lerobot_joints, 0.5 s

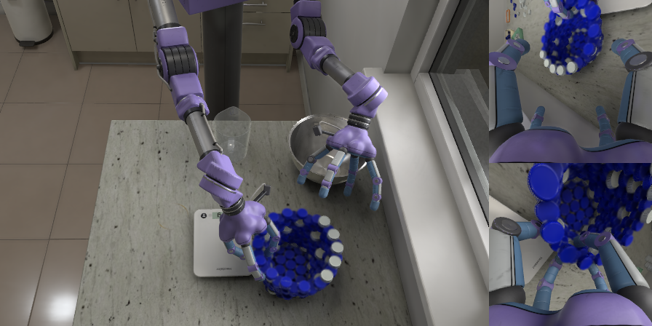R joints 61 8 29 46 -83 37, 876 -296 900, 38 25 -89, 87 -43 26, 118, tips 0 -67 178, 22 -2 177, 0 70 178, -19 -2 176. L joints 46 -16 60 42 -83 58, 840 -47 996, 50 -53 -68, -83 -51 -21, 193, tips 0 106 178, 105 0 179, 0 -106 178, -105 0 179. Camera 1388 -645 2071, -54 30 -79, 44 90 4
{"right_j1.pos": 61.0, "right_j2.pos": 8.1, "right_j3.pos": 29.3, "right_j4.pos": 45.8, "right_j5.pos": -82.9, "right_j6.pos": 36.7, "right_grip.pos": 60, "right_thumb_x.pos": 0.0, "right_thumb_y.pos": -67.2, "right_thumb_z.pos": 178.3, "right_index_x.pos": 21.7, "right_index_y.pos": -2.0, "right_index_z.pos": 176.6, "right_middle_x.pos": -0.1, "right_middle_y.pos": 70.3, "right_middle_z.pos": 178.2, "right_ring_x.pos": -18.9, "right_ring_y.pos": -2.3, "right_ring_z.pos": 175.5, "left_j1.pos": 46.2, "left_j2.pos": -15.7, "left_j3.pos": 60.2, "left_j4.pos": 41.7, "left_j5.pos": -83.0, "left_j6.pos": 57.5, "left_grip.pos": 99, "left_thumb_x.pos": 0.0, "left_thumb_y.pos": 105.9, "left_thumb_z.pos": 178.5, "left_index_x.pos": 105.4, "left_index_y.pos": 0.0, "left_index_z.pos": 178.8, "left_middle_x.pos": 0.2, "left_middle_y.pos": -106.2, "left_middle_z.pos": 178.3, "left_ring_x.pos": -105.5, "left_ring_y.pos": 0.1, "left_ring_z.pos": 178.8}

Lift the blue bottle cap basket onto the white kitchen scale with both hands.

{"right_j1.pos": 61.8, "right_j2.pos": 8.1, "right_j3.pos": 27.8, "right_j4.pos": 45.8, "right_j5.pos": -82.8, "right_j6.pos": 36.5, "right_grip.pos": 53, "right_thumb_x.pos": 0.0, "right_thumb_y.pos": -60.0, "right_thumb_z.pos": 177.6, "right_index_x.pos": 2.7, "right_index_y.pos": 2.0, "right_index_z.pos": 165.6, "right_middle_x.pos": 1.4, "right_middle_y.pos": 48.4, "right_middle_z.pos": 175.2, "right_ring_x.pos": -3.5, "right_ring_y.pos": 1.3, "right_ring_z.pos": 166.7, "left_j1.pos": 49.3, "left_j2.pos": -15.7, "left_j3.pos": 47.4, "left_j4.pos": 37.4, "left_j5.pos": -71.5, "left_j6.pos": 52.4, "left_grip.pos": 77, "left_thumb_x.pos": 0.0, "left_thumb_y.pos": 89.1, "left_thumb_z.pos": 178.7, "left_index_x.pos": 81.4, "left_index_y.pos": 0.0, "left_index_z.pos": 179.0, "left_middle_x.pos": 0.2, "left_middle_y.pos": -79.9, "left_middle_z.pos": 178.5, "left_ring_x.pos": -81.4, "left_ring_y.pos": 0.1, "left_ring_z.pos": 179.0}
